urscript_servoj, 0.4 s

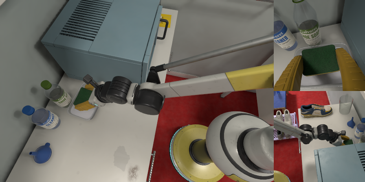R joints 92 41 133 0 43 -1, 2 -787 87, -2 -73 -68, -100 3 0, 80. Torso joints 71. Camera 203 -497 703, -42 -9 -90, -24 97 1
servoj([1.6075, 0.7143, 2.3237, 0.0078, 0.7536, -0.0109])
rq_move(70)
set_torso([0.071])

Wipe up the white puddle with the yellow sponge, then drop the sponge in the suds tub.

servoj([1.6061, 0.7704, 2.3869, 0.0020, 0.7489, 0.0010])
rq_move(31)
